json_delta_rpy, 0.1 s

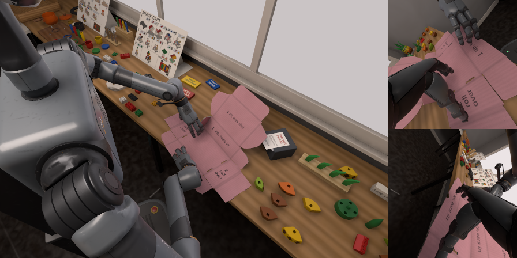R 360 19 822, 40 14 -91, -17 98 8, 96, tips 17 -36 107, 32 130 106, 6 131 108, -21 131 104. L 447 214 849, 14 9 -99, -22 97 6, 96, tips 17 17 120, 29 -101 125, 6 -105 124, -18 -105 121. Base. Camera 187 -426 1710, 25 56 -79, 91 -41 0

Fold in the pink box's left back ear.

{"right": {"position": {"x": -16.6, "y": -5.4, "z": -0.2}, "rotation": {"roll": -0.1, "pitch": 2.9, "yaw": -3.7}}, "left": {"position": {"x": 4.3, "y": -9.7, "z": 0.8}, "rotation": {"roll": -0.2, "pitch": 0.1, "yaw": -0.4}, "grip": 0.99, "thumb": {"thumb_x": 0.1, "thumb_y": -1.2, "thumb_z": 0.5}}}
